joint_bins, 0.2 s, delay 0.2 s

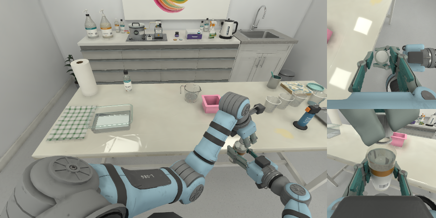R joints 39 -13 41 66 -52 -92, 574 92 95, 44 85 -28, 89 -45 7, 49. L joints 43 -13 91 0 -103 161, 561 88 192, 50 -22 -84, -42 -91 -1, 42. Torso joints 488. Camera 83 58 647, 56 52 -65, 68 -73 0

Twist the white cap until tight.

127 128 131 127 127 129 84 152 126 86 120 118 127 88 128
